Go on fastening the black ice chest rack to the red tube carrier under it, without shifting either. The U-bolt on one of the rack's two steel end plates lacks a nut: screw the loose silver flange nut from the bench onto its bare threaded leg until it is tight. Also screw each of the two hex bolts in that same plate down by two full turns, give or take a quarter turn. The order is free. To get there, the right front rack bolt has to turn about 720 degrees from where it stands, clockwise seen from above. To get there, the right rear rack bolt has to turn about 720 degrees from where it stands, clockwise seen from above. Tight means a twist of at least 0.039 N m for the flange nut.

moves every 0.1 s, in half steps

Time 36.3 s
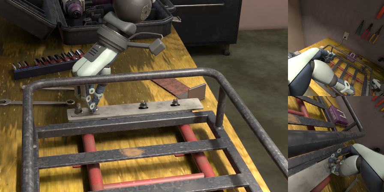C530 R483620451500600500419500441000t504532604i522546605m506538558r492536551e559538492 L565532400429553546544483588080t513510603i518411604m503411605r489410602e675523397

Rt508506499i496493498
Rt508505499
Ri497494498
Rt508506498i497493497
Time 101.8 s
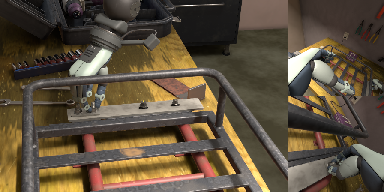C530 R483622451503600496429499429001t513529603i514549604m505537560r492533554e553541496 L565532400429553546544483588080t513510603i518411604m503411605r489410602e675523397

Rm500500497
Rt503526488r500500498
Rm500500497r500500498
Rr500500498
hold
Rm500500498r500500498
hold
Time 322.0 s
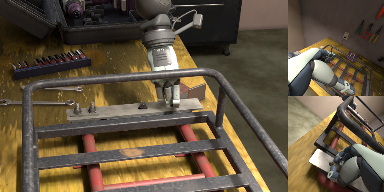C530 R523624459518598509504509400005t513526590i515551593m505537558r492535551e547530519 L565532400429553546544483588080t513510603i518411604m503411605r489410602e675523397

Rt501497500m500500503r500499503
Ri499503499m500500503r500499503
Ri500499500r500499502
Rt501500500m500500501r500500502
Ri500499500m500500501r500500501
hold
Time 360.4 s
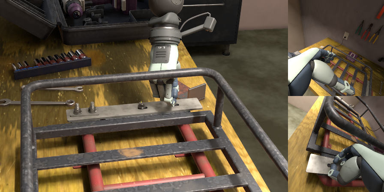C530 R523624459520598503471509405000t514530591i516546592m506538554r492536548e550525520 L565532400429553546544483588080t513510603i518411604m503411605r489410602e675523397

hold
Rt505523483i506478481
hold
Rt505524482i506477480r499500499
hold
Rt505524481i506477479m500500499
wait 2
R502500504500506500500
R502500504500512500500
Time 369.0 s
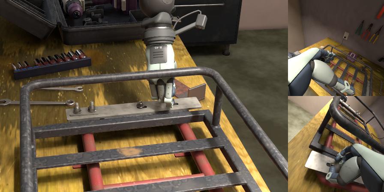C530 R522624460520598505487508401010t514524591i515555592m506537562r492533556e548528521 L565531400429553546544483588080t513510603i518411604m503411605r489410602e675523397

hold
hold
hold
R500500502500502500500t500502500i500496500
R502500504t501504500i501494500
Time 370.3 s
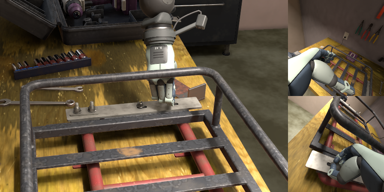C530 R522624460520598506486509401000t515531591i515548592m506537562r492533556e548528521 L565531400429553546544483588080t513510603i518411604m503411605r489410602e675523397

R502498502500508500500m500500499r500501498
R502500502500514500500i501492497m500500498
R502500504500518500500t500504497r500500498
R502498504500518500500t501505497
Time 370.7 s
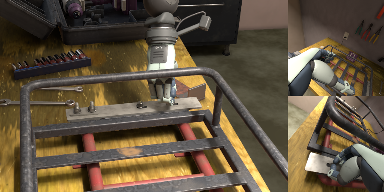C530 R522624460521598504476509403000t514530590i515546592m506537560r492534553e549527521 L565532400429553546544483588080t513510603i518411604m503411605r489410602e675523397

Rt501506497i501493496m500500499
R502498504500504500500t502507496i502492495r500500499
hold
Rt502508496i502491495m500500499
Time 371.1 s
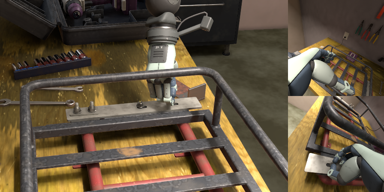C530 R521624460521598503472509404000t515530590i517546592m506537559r492534552e549526521 L565532400429553546544483588080t513510603i518411604m503411605r489410602e675523397

R504498504
Rt501509495i500490494m500500499r500500499
hold
Rt502510494i499489492m500500499
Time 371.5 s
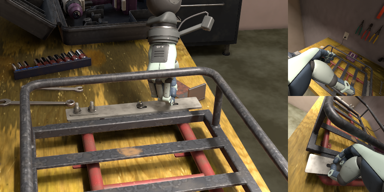C530 R522624459521598503472509404000t514530591i515546592m506537558r492534551e549526521 L565531400429553546544483588080t513510603i518411604m503411605r489410602e675523397

hold
Rt503512493i503488492r500501499
hold
Rt502513492i502487491m500500499
hold
Rt503514491i503485490
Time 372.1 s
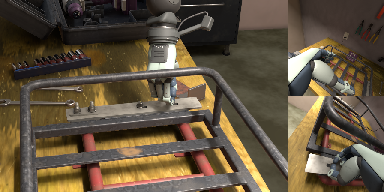C530 R522624459521598503472509404000t514530591i516546592m506537557r492535551e549526521 L565532400429553546544483588080t513510603i518411604m503411605r489410602e675523397

hold
Rt503516490i503484489m500500499r500500499
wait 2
Rt504517489i504483488
hold
Rt504518488i504482487m500500499
hold
Rt504520486i504481485r500500499
hold
Ri504480484m500500499
Rt504521485i504480484
Rt504521484i504479483
hold
Rt505522483i505479482r499501499
hold
Rt505523482i505478480m500501499
hold
Rt505524481i506477479r500500499
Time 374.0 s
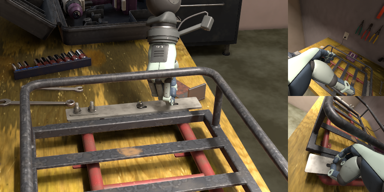C530 R522624460521598503472509404000t514530591i516546593m506538554r491536548e549526521 L565532400429553546544483588080t513510603i518411604m503411605r489410602e675523397

hold
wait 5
R502500504500512500500
R502500506500522500500
R502500506500516500500
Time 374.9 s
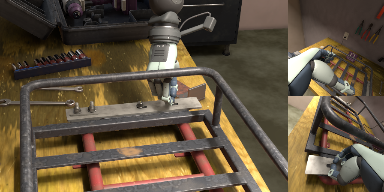C530 R522623460521598501465509407000t514530591i516546593m506538553r491536547e550525521 L565532400429553546544483588080t513510603i518411604m503411605r489410602e675523397

hold
hold
hold
R502500504500510500500
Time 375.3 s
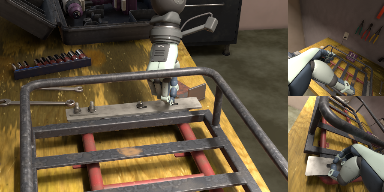C530 R522623459521598500461509408000t513530591i516546593m506538553r491536547e550524521 L565532400429553546544483588080t513510603i518411604m503411605r489410602e675523397

R502500504500518500500
R502500506500512500500
hold
hold
hold
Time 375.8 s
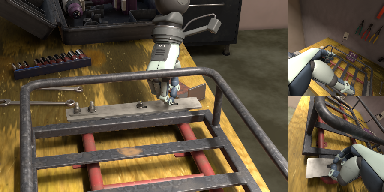C530 R522623459521598499455509411000t513531591i516546593m506538553r491536547e551523521 L565532400429553546544483588080t513510603i518411604m503411605r489410602e675523397

R502500504500508500500
R502500506500514500500
R502500506500512500500
hold
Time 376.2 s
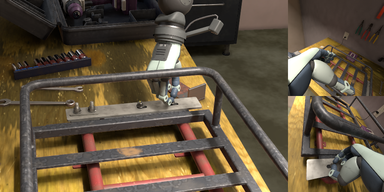C530 R522623459521598497449509414000t512531591i516546593m506538553r491536547e552523521 L565532400429553546544483588080t513510603i518411604m503411605r489410602e675523397

Rt508524480m500500499
hold
hold
R502502506500508500500
R502502506500514500500
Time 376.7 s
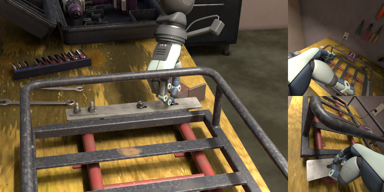C530 R522623460521598496446508416000t512531591i516546593m506538552r491536547e552522521 L565531400429553546544483588080t513510603i518411604m503411605r489410602e675523397

R502502506500510500500
hold
R502502506500502500500
hold
R502502504502502500500
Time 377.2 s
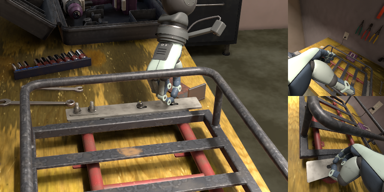C530 R522623459520598495443508418000t512531591i516546593m506538552r491536547e553522521 L565532400429553546544483588080t513510603i518411604m503411605r489410602e675523397

R502502504502510500500
R502502506500518500500
R502502506500514500500
hold
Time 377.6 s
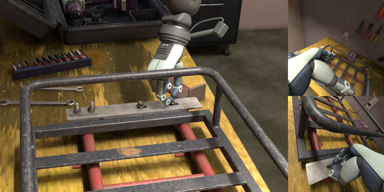C530 R522623460520598494436508423000t512531591i516546593m506538552r491536547e554521520 L565532400429553546544483588080t513510603i518411604m503411605r489410602e675523397

hold
R502502504500512500500
R502502506500522500500
R502502506500526498500
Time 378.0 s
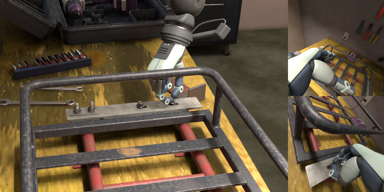C530 R522623460519598492429508430000t512531591i516546593m506538552r491536547e555520519 L565531400429553546544483588080t513510603i518411604m503411605r489410602e675523397

R502502506500530498500
R502502506500534500500
R504502506500538500500
R504502504502540500500
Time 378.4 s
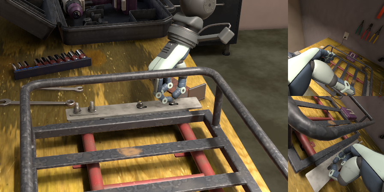C530 R522623460517598487415508448000t512531591i516546593m506538552r491536547e559519515 L565532400429553546544483588080t513510603i518411604m503411605r489410602e675523397

R504502504502540498500
R504502506500540498500
R504502506500538500500t509524480i506477479
R504502506500538500500
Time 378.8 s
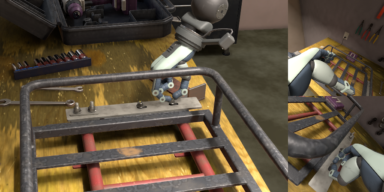C530 R522623460513598484404508474000t512531591i516546593m506538552r491536547e563518509 L565532400429553546544483588080t513510603i518411604m503411605r489410602e675523397

R504502506500540498500
R504502504500536498500
R504502504500528500500
R504502504500518500500
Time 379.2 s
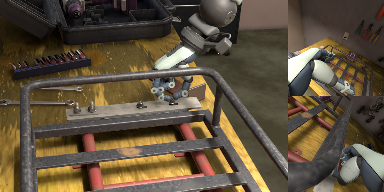C530 R521623460508598480400508500000t512531591i516546593m506538552r491536547e567519504 L565531400429553546544483588080t513510603i518411604m503411605r489410602e675523397

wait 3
Rt507518488i504483488
Rt502505498i501495498
Rt500499500i500501500
hold
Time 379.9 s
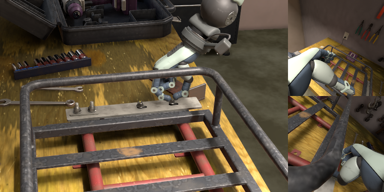C530 R521623460508598480400508502000t513530591i516547593m506538552r491536547e567519503 L565531400429553546544483588080t513510603i518411604m503411605r489410602e675523397

Rt500498500i500502500
Rt500498500
R502500502t500496500i500504500
Rt501494500i499509499m500499504r500499503
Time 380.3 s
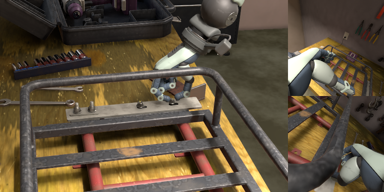C530 R522624460508598481400508502004t513527591i516550593m506538553r491536547e567519503 L565531400429553546544483588080t513510603i518411604m503411605r489410602e675523397

Ri498508499m500498506r501498505
Rt501497500i499504499m500498506r501498506
Rm499500505r500499505
Rt501500500i500499500m499501504
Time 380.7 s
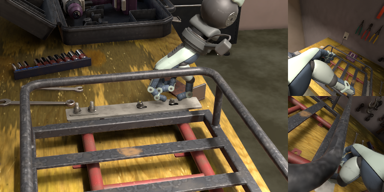C530 R522624460508598481400508502010t514523591i515556592m505536560r492534554e567519503 L565531400429553546544483588080t513510603i518411604m503411605r489410602e675523397

Ri500499500r500500502
Rm500500502
Rr500500501
hold
R500498502500496500500
R500498502500482500500
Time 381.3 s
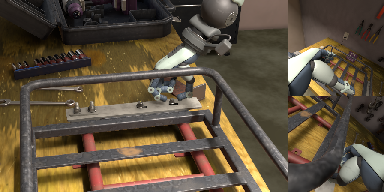C530 R522624460508598481400509501010t515524591i515555592m505536562r491534555e567519503 L565531400429553546544483588080t513510603i518411604m503411605r489410602e675523397

R500498502500468500500
R500500504500454500500
R498500502500442500500
R498498502498434500500
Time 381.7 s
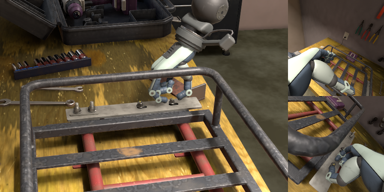C530 R522624460513598484404509474010t515524591i515555592m505536562r491534555e562518510 L565531400429553546544483588080t513510603i518411604m503411605r489410602e675523397

R498498502498430500500
R500498502500428500500
R500500500500428500500
R500500500500430500500
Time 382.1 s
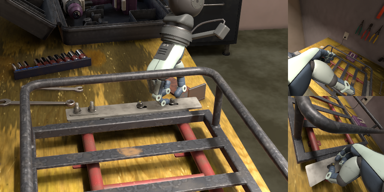C530 R522624460520598494435509424010t515524591i515555592m505536562r491534555e554521519 L565531400429553546544483588080t513510603i518411604m503411605r489410602e675523397

R500498500500432502500
R502498500498438502500
R502500500498448500500
R502500500500462500500
